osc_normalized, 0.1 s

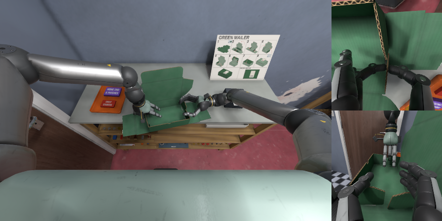R 506 -103 909, -20 98 -6, 95 21 22, 60, tips 0 -40 144, 23 37 147, 0 37 147, -23 40 146. L 485 118 865, 14 -6 -99, -10 99 -7, 2, tips 0 12 127, 23 -85 143, 0 -8 132, -23 -82 144. Base. Head 0 57. Camera 125 0 1464, 54 0 -84, 0 -100 0

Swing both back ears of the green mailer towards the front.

[-0.002, -0.002, -0.002, 0.000, 0.000, 0.000, 0.05, 0.000, 0.000, 0.000, 0.000, 0.000, 0.000, 0.000, 0.000, 0.000, 0.000, 0.000, 0.000, -0.041, 0.033, 0.109, -0.050, -0.001, 0.014, 0.73, 0.000, 0.025, 0.005, 0.000, -0.032, -0.025, 0.000, -0.027, -0.002, 0.000, -0.024, -0.017, 0.000, 0.000, 0.000, 0.000, 0.000]
